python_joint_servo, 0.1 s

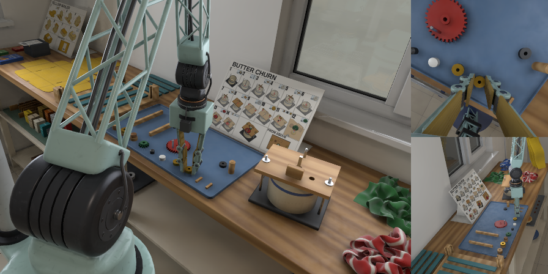R joints -22 37 135 -1 8 1, 531 203 31, 0 0 -100, 38 -93 0, 27. Torso joints 167. Base. Camera -148 -395 716, 67 53 -53, 65 -76 7
arm.servo_j([-0.386, 0.643, 2.351, -0.020, 0.145, 0.020])
arm.gripper.move(0.027)
torso.move(0.167)
base.move(0.000, 0.000, 0.000)

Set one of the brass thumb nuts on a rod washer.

arm.servo_j([-0.385, 0.633, 2.351, -0.020, 0.155, 0.018])
arm.gripper.move(0.000)
